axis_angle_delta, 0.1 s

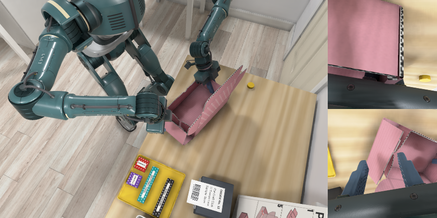R 482 -206 161, -4 28 -96, -57 78 25, 50. L 498 99 23, 49 -1 -87, 2 100 0, 9. Base. Camera 723 -426 865, -34 32 -88, 74 67 -4

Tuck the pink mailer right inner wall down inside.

right position: 0.4 -2.8 -1.4; rotation: 0.24 0.19 -0.95 19.7
left position: 0.0 0.0 -0.8; rotation: -0.21 -0.81 -0.55 0.3; gripper: 0.7
base: 0.0 0.0 0.0
